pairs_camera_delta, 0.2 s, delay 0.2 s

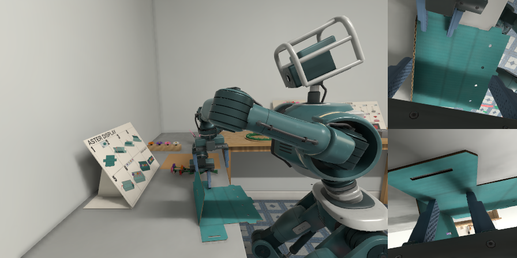R 41 246 826, 5 82 -58, 100 -4 4, 40. L 71 148 764, 12 98 19, 99 -12 3, 110. Base. Camera 416, -4 -98 -19

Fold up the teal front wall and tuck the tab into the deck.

R: position x=-1 y=+11 z=+4 rotation rx=+1.3 ry=+0.0 rz=+0.2 grip=+1 | L: position x=+20 y=-12 z=-3 rotation rx=+0.2 ry=+0.1 rz=+0.7 | base forward=+0 left=+0 turn_left=+0.0
